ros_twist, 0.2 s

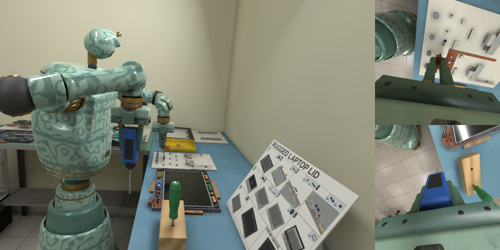R 363 -363 247, 0 0 -100, 100 1 0, 42. L 384 181 91, 1 0 -100, 99 14 1, 11. Base. Camera 565 -1100 488, -4 98 -21, 100 6 7

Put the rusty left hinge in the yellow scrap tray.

right_twist: {linear: {x: 0.000, y: 0.000, z: 0.000}, angular: {x: 0.00, y: 0.00, z: 0.00}}
right_gripper: {position: 0.032}
left_twist: {linear: {x: 0.003, y: 0.243, z: 0.002}, angular: {x: 0.00, y: 0.00, z: 0.00}}
left_gripper: {position: 0.000}
cmd_vel: {linear: {x: 0.000, y: 0.000}, angular: {z: 0.00}}
